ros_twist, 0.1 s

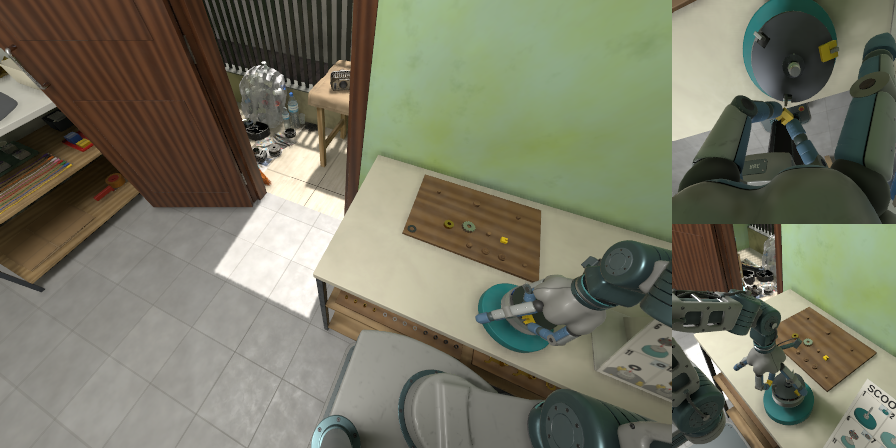R 323 -145 946, 0 0 -100, -90 -44 0, 15, tips 0 -16 157, 117 0 144, 0 18 157, -117 0 144. Base. Camera 5 192 1543, 51 23 -83, 41 -91 0

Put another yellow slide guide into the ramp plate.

twist: {linear: {x: 0.039, y: -0.037, z: -0.001}, angular: {x: 0.00, y: 0.00, z: 0.00}}
gripper: {position: 0.000}
thumb: {thumb_x: 0.000, thumb_y: 0.000, thumb_z: 0.000}
index: {index_x: 0.000, index_y: 0.000, index_z: 0.000}
middle: {middle_x: 0.000, middle_y: 0.000, middle_z: 0.000}
ring: {ring_x: 0.000, ring_y: 0.000, ring_z: 0.000}
cmd_vel: {linear: {x: 0.000, y: 0.000}, angular: {z: 0.00}}
